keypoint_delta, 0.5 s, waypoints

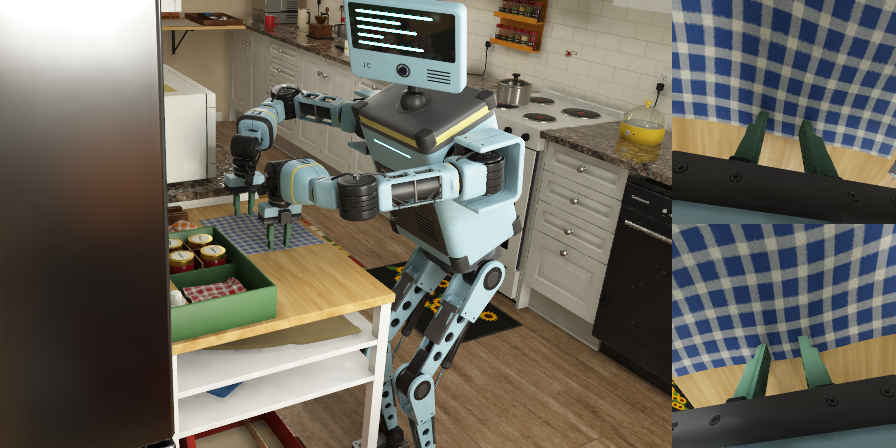R -232 835 2044, 0 100 0, -88 0 -48, 33. L -110 835 1826, 0 100 1, 88 0 47, 37. Base. Camera 848, 2 39 92, 100 -6 0

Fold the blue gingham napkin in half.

R500503501495500496503500500 L499503499496500498507500503 B500500500
